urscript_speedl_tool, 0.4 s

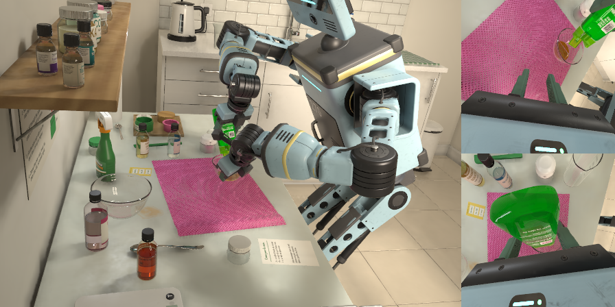R 41 553 1327, -20 90 38, 84 -4 54, 64. L 58 598 1128, -17 77 61, 72 -32 61, 36. Base. Camera 714, 5 43 90, 99 -10 0

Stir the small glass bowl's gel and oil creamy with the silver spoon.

speedl(in_tool([0.000, 0.000, 0.000, 0.00, 0.00, 0.00]), a=5) # right
rq_move(111) # right
speedl(in_tool([0.000, 0.000, 0.000, 0.00, 0.00, 0.00]), a=5) # left
rq_move(171) # left
set_base([0.000, 0.000, 0.000])
